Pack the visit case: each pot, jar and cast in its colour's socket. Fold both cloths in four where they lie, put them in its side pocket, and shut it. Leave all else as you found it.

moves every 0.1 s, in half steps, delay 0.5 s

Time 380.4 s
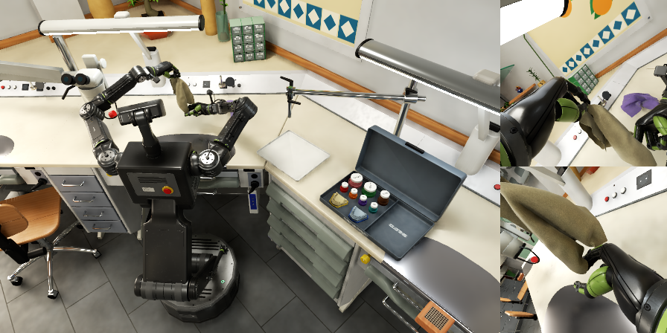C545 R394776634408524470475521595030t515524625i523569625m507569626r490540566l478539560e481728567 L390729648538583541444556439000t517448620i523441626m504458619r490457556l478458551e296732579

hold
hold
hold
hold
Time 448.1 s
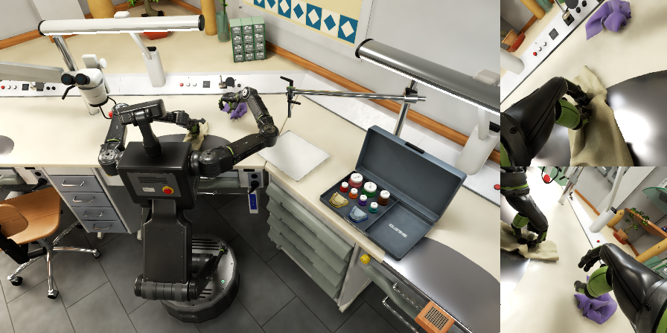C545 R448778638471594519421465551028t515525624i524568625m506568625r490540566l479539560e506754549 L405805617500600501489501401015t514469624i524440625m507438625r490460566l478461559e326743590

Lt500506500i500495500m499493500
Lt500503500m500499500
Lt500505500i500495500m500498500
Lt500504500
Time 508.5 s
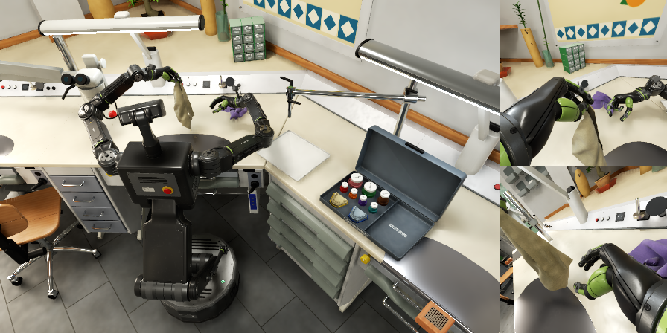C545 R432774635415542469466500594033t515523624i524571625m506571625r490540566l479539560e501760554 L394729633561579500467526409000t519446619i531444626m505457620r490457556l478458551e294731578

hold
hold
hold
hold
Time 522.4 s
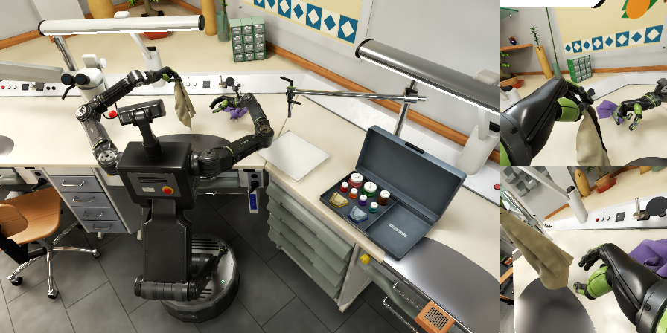C545 R432774635415542469466500594033t515523624i524571625m506571625r490540566l479539560e501760554 L394728634563575522475546415000t519446619i531444626m505457620r490457556l478458551e291733576

L500488497531488495500
L500456497520494496500e507492504
L500428497
L498442496
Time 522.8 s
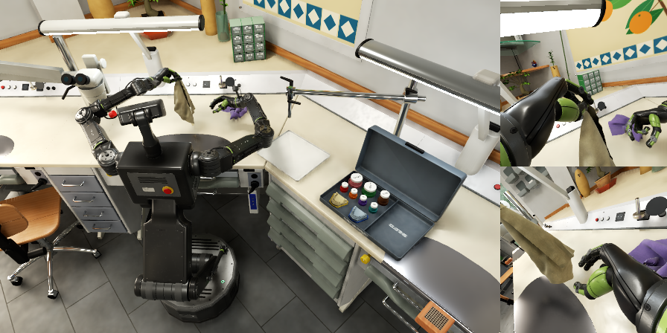C545 R432774635415542469466500594033t515523624i524571625m506571625r490540566l479539560e501760554 L394727635562565544484566427000t519446619i531444626m505457620r490457556l478458551e289738576

L498488496
L497550500
L497584500
L497518500e500508500
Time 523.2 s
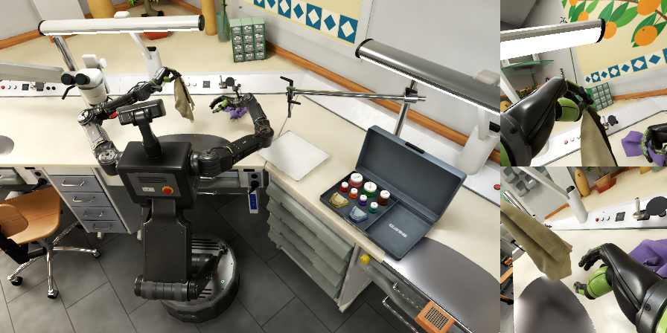C545 R432774635415542469466500594033t515523624i524571625m506571625r490540566l479539560e501760554 L394718635561555556489577437000t519446619i531444626m505457620r490457556l478458551e291737577

L498438496
L501464493
L501538496
L497550500
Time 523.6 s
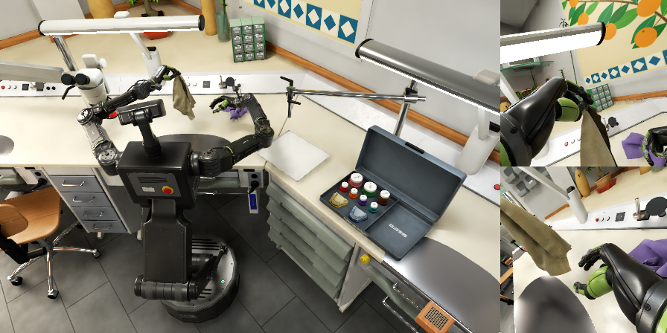C545 R432774635415542469466500594033t515523624i524571625m506571625r490540566l479539560e501760554 L394725635561556556489576437000t519446619i531444626m505457620r490457556l478458551e290742577

L497520500
hold
hold
hold
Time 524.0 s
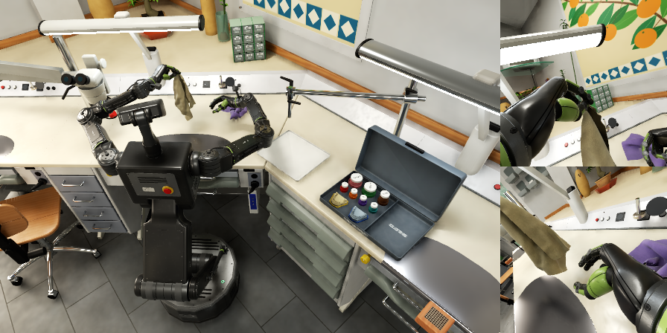C545 R432774635415542469466500594033t515523624i524571625m506571625r490540566l479539560e501760554 L394723635561556556489577437000t519446619i531444626m505457620r490457556l478458551e290740577

hold
hold
hold
L497498500
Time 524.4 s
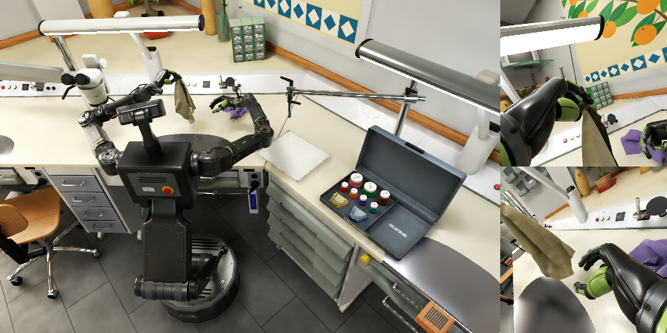C545 R432774635415542469466500594033t515523624i524571625m506571625r490540566l479539560e501760554 L394726635561555556489577437000t519446619i531444626m505457620r490457556l478458551e290742577

hold
hold
hold
hold
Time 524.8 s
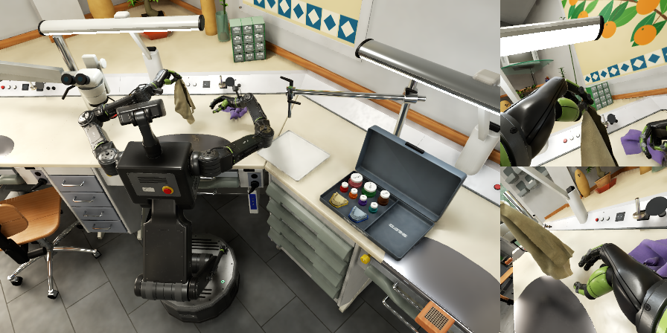C545 R432774635415542469466500594033t515523624i524571625m506571625r490540566l479539560e501760554 L394726635561556556489577437000t519446619i531444626m505457620r490457556l478458551e290742577

hold
hold
hold
hold
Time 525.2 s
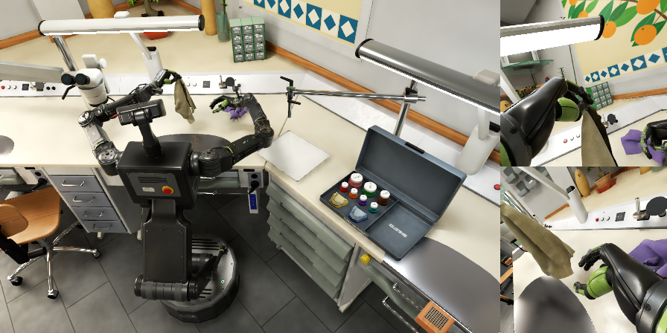C545 R432774635415542469466500594033t515523624i524571625m506571625r490540566l479539560e501760554 L394726635561556556489577437000t519446619i531444626m505457620r490457556l478458551e290742577

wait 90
R494496497500504500500 L499498499500496500500
R491496498501510499500 L497496500500490500500
R487496496500518497500 L497496500497486500500
R484496497500522497500t500501500m500499500 L497496500497482500500
R481494497500524497500i500499500 L496496502497480500500e520484510
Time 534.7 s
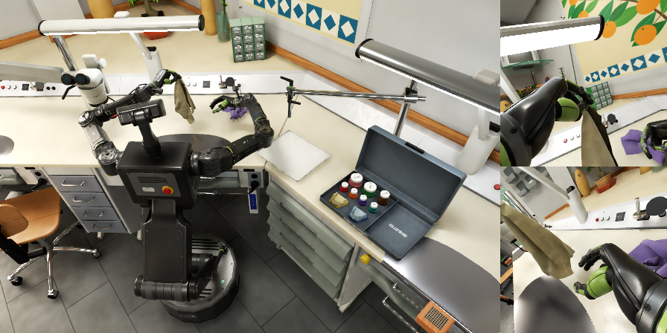C545 R432774635415542469466500594033t515523624i524571625m506571625r490540566l479539560e501760554 L394726635561556556489577437000t519446619i531444626m505457620r490457556l478458551e290742577

R480494498500524497500i500500501 L497496503497478500500
R479494497500524497500t501505499i500498500m500497499r500500499l500500499 L496496504496478499500
R479496497501524496500t500501500i500499500m500499500r500501500l500499500 L497496503496480499500
R479496497501524496500r500501500l500500501 L496496504497480500500
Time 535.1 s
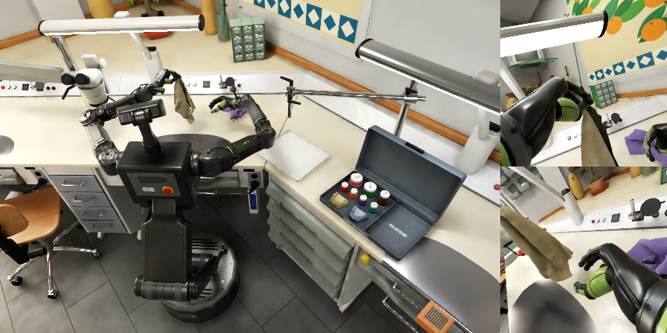C545 R430774635412544479477501597033t515523624i524571625m506571625r490540566l479539560e504759551 L393725636556556561495576435000t519446619i531444626m505457620r490457556l478458551e292741579

R479494497500522497500i500499500r500500501l500500501 L496496504497480500500
R479494497501520499500 L496496502497480500500
R480494498501520499500 L496496502497482500500
R481496494499516499500e485426508 L497496503497484500500
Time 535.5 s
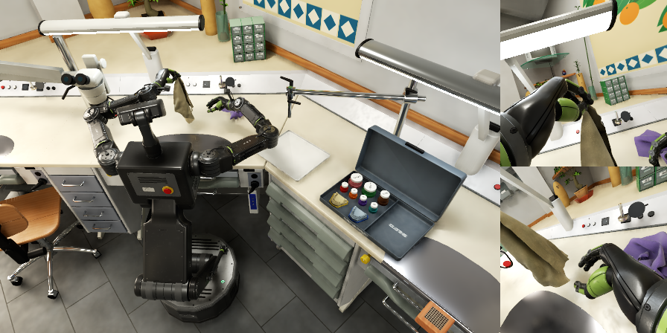C545 R425773636411546495495501600028t515526624i524569626m506568625r490540566l479539559e507754547 L392725638546558567506574433000t519446619i531444626m505457620r490457556l478458551e298738581

R484496494497512497500e492472506 L497498503497488500500
R487500496499512499500e500512503 L497498500497490500500
R490498499501514499500 L499496499500490500500
R489498498500516497500t500501500m500499500 L497496500500490500500
